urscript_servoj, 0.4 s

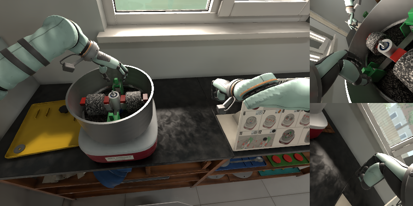R joints 84 90 -81 134 59 -70 92, 491 -268 198, 23 -13 -96, 96 16 21, 0, tips 18 36 68, 15 37 103, 5 36 63. L joints 80 51 -51 82 127 -84 -23, 574 103 237, 15 -1 -99, -2 100 -2, 43, tips 13 -12 104, 18 -67 106, 3 -67 105. Torso joints 223. Base. Camera 156 -8 564, 66 -7 -75, -8 -100 1
servoj([1.4721, 1.5705, -1.4186, 2.3450, 1.0215, -1.2251, 1.6129]) # right
rq_move(255) # right
set_thumb([0.018, 0.036, 0.068]) # right
set_index([0.015, 0.037, 0.103]) # right
set_middle([0.005, 0.036, 0.063]) # right
servoj([1.4043, 0.8834, -0.8852, 1.4352, 2.2174, -1.4603, -0.3993]) # left
rq_move(119) # left
set_thumb([0.013, -0.012, 0.104]) # left
set_index([0.018, -0.067, 0.106]) # left
set_middle([0.003, -0.067, 0.105]) # left
set_torso([0.223])
set_base([0.000, 0.000, 0.0000])

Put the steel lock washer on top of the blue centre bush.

servoj([1.4701, 1.5691, -1.4195, 2.3460, 1.0185, -1.2262, 1.6157]) # right
set_thumb([0.018, 0.037, 0.067]) # right
set_index([0.015, 0.039, 0.104]) # right
servoj([1.4481, 0.9513, -0.9049, 1.4793, 2.2426, -1.4470, -0.3186]) # left
rq_move(155) # left
set_thumb([0.013, -0.018, 0.104]) # left
set_index([0.018, -0.062, 0.106]) # left
set_middle([0.003, -0.062, 0.105]) # left
set_torso([0.224])
set_base([0.000, 0.000, -0.0003])
